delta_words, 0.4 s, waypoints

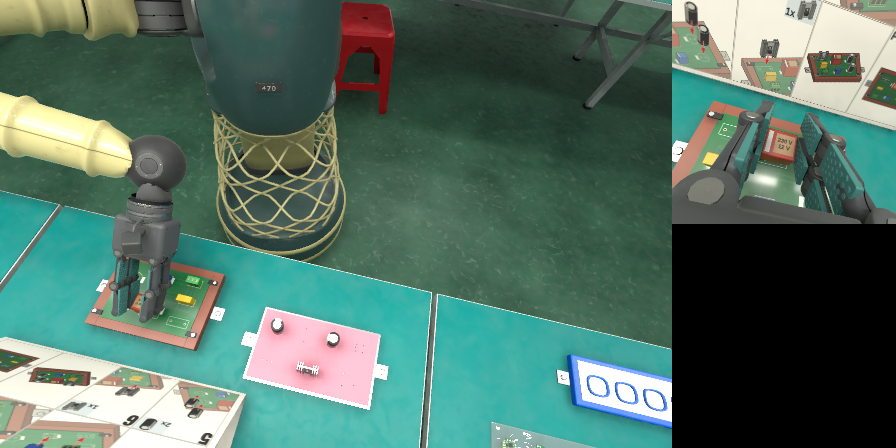R -277 582 166, -16 64 -75, -98 0 21, 32. Camera 1429, 7 87 49, 100 -8 0

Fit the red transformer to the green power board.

R down 6 close 9
